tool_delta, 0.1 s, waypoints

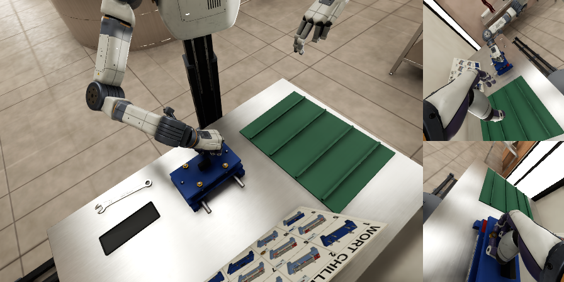R -71 659 420, -1 100 0, 92 1 40, 5, tips 18 32 106, 18 61 108, 7 44 72, -9 40 63, -21 39 57. L 245 398 610, 0 100 0, 78 0 63, 70, tips 15 -5 125, 24 -89 125, 6 -89 125, -10 -40 66, -22 -40 59. Base. Camera 745, -9 82 57, 99 10 0

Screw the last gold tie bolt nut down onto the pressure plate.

R501497500500500583495t501511495i502486493m500500497r500500497l500500497 L500500500499500500501t500500500i500500500m500499500l500500500 B500500500
